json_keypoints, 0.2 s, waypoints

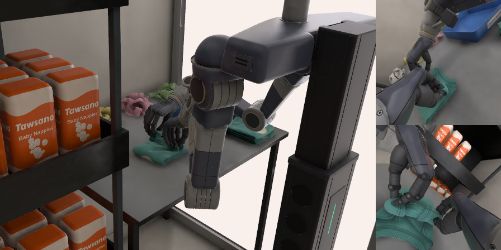R 523 10 848, 0 45 -89, 0 89 45, 2, tips 17 42 122, 21 58 125, 4 58 125, -12 53 122, -28 55 109. L 408 -6 848, 4 -1 -100, -98 20 -4, 0, tips 17 -45 122, 21 -59 125, 4 -55 124, -12 -53 122, -27 -54 109. Base. Camera -515 927 1560, 62 -65 -44, -70 -71 6
{"right": {"points": [523.2, -44.6, 954.7, 523.4, 0.2, 842.8, 523.3, 19.5, 852.6], "thumb": [16.6, 41.8, 122.0], "index": [20.9, 58.5, 125.3], "middle": [4.4, 58.3, 125.0], "ring": [-12.4, 52.5, 121.6], "little": [-27.8, 55.1, 109.2]}, "left": {"points": [403.7, -4.8, 967.8, 398.7, -3.5, 847.5, 418.2, -7.6, 848.3], "thumb": [16.7, -44.9, 121.9], "index": [20.9, -58.6, 125.4], "middle": [4.4, -55.0, 124.2], "ring": [-12.2, -52.5, 121.8], "little": [-27.3, -54.3, 109.1]}, "base": [0.0, 0.0, 0.000]}

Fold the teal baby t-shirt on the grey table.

{"right": {"points": [522.8, -42.5, 955.5, 523.1, 3.1, 844.0, 523.0, 20.9, 853.1], "thumb": [17.1, 54.3, 117.0], "index": [20.0, 47.7, 121.1], "middle": [3.8, 54.4, 123.5], "little": [-27.7, 55.0, 109.2]}, "left": {"points": [404.6, -0.4, 969.2, 399.5, 0.8, 848.9, 419.0, -3.3, 849.7], "thumb": [16.9, -56.7, 116.8], "index": [20.3, -47.5, 121.3], "middle": [3.9, -52.9, 123.3], "ring": [-12.2, -53.0, 121.7], "little": [-27.0, -54.8, 109.1]}}
